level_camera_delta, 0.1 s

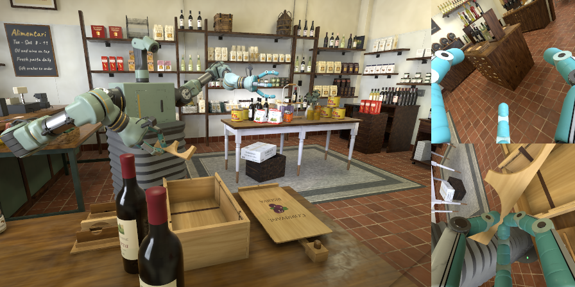R -183 219 723, 58 65 49, -47 76 -45, 4, tips 0 -13 146, 7 5 145, -6 5 145. L 291 22 1195, 88 7 -46, -47 -1 -89, 116, tips 0 67 147, 57 -32 147, -57 -32 147. Base. Camera 1282, 0 27 96, 100 0 0

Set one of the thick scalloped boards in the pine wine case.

R500500500500500500496t500516491i498489496m504488495 L500500500500500500483t500495500i490505500m510505500 B500500500
